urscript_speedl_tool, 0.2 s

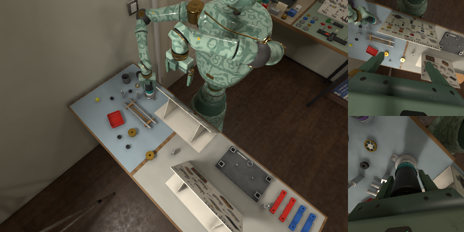R -155 1067 825, 1 100 -2, 100 -1 9, 66. L 35 647 565, 0 100 0, 75 0 -66, 110. Base. Camera 1941, 2 87 49, 100 -2 0

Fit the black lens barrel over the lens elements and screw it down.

speedl(in_tool([0.004, 0.004, -0.003, 0.00, 0.00, 0.00]), a=5) # right
rq_move(102) # right
speedl(in_tool([0.000, 0.000, 0.000, 0.00, 0.00, 0.00]), a=5) # left
rq_move(0) # left
set_base([0.000, 0.000, 0.00])
